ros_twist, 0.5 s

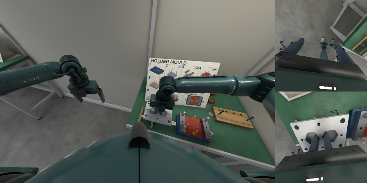R 374 -113 91, 0 0 -100, -18 -98 0, 18. L 400 248 161, 0 0 -100, 0 -100 0, 110. Base. Camera 109 1 554, 67 1 -74, 1 -100 0

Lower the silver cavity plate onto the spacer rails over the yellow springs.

right_twist: {linear: {x: -0.037, y: -0.226, z: 0.073}, angular: {x: -0.01, y: 0.00, z: -0.01}}
right_gripper: {position: 0.000}
left_twist: {linear: {x: 0.000, y: 0.000, z: 0.000}, angular: {x: 0.00, y: 0.00, z: 0.00}}
left_gripper: {position: 0.110}
cmd_vel: {linear: {x: 0.000, y: 0.000}, angular: {z: 0.000}}
